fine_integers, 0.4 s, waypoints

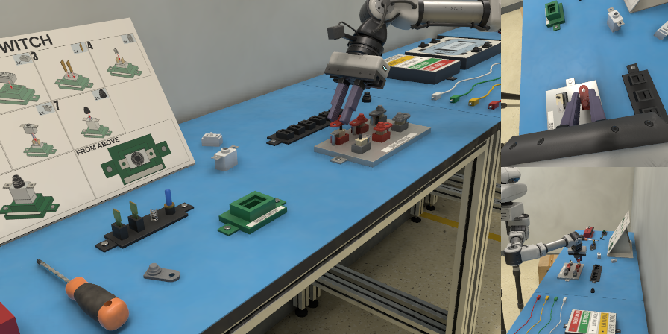R 618 21 67, -1 60 -80, 100 0 -1, 17. Base. Camera 76 815 379, 65 -65 -40, -72 -69 -6
61778,2110,6671,-18554,-18437,-6080,1720,0,0,0

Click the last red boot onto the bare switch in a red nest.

61707,2107,6553,-18571,-18396,-6065,1631,-22,1,0
